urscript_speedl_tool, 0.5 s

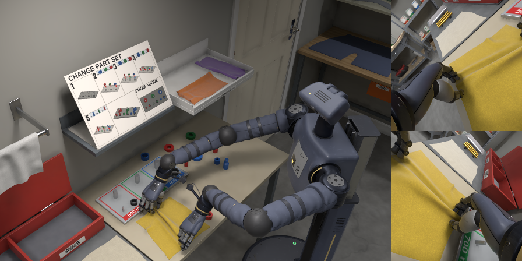R -121 1416 1236, 0 100 0, -61 1 -79, 19, tips 18 31 124, 22 67 126, 4 64 125, -12 103 122, -28 101 104. L 28 1406 1077, 1 100 1, 72 -1 70, 28, tips 17 -31 125, 21 -73 125, 4 -74 125, -13 -103 121, -28 -102 104. Base. Camera 1431, 3 62 79, 100 -4 0

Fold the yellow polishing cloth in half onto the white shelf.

speedl(in_tool([0.000, 0.000, 0.000, 0.00, 0.00, 0.00]), a=5) # right
rq_move(206) # right
set_thumb([0.000, 0.000, 0.000]) # right
set_index([0.000, 0.000, 0.000]) # right
set_middle([0.000, 0.000, 0.000]) # right
set_ring([0.000, 0.000, 0.000]) # right
set_little([0.000, 0.000, 0.000]) # right
speedl(in_tool([0.001, 0.007, 0.012, 0.00, 0.00, 0.00]), a=5) # left
rq_move(180) # left
set_thumb([0.000, 0.000, 0.000]) # left
set_index([0.000, 0.000, 0.000]) # left
set_middle([0.000, 0.000, 0.000]) # left
set_ring([0.000, 0.000, 0.000]) # left
set_little([0.000, 0.000, 0.000]) # left
set_base([0.000, 0.000, 0.000])
